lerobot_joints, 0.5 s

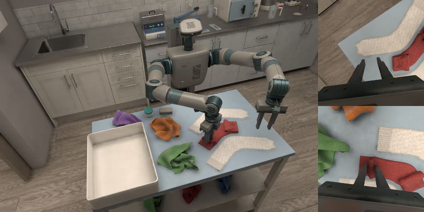R joints 106 19 -98 69 -75 93 17, 720 -114 856, 0 0 -100, -53 85 0, 28. L joints 112 14 -105 45 112 -98 9, 772 166 930, 0 0 -100, -37 -93 0, 46. Torso joints 466. Base. Camera 1373 -485 1761, -74 13 -66, 23 97 -7
{"right_j1.pos": 105.9, "right_j2.pos": 18.8, "right_j3.pos": -97.7, "right_j4.pos": 68.5, "right_j5.pos": -75.4, "right_j6.pos": 93.0, "right_j7.pos": 16.8, "right_grip.pos": 22, "left_j1.pos": 112.1, "left_j2.pos": 13.5, "left_j3.pos": -105.4, "left_j4.pos": 45.5, "left_j5.pos": 112.0, "left_j6.pos": -98.0, "left_j7.pos": 8.9, "left_grip.pos": 36, "t1.pos": 466.0, "forward.pos": 0.0, "left.pos": 0.0, "turn_left.pos": 0.0}

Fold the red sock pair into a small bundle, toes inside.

{"right_j1.pos": 105.6, "right_j2.pos": 18.5, "right_j3.pos": -97.6, "right_j4.pos": 69.3, "right_j5.pos": -75.1, "right_j6.pos": 92.7, "right_j7.pos": 17.9, "right_grip.pos": 14, "left_j1.pos": 112.1, "left_j2.pos": 13.5, "left_j3.pos": -105.4, "left_j4.pos": 45.3, "left_j5.pos": 112.0, "left_j6.pos": -98.1, "left_j7.pos": 8.8, "left_grip.pos": 36, "t1.pos": 465.8, "forward.pos": 0.0, "left.pos": 0.0, "turn_left.pos": 0.0}
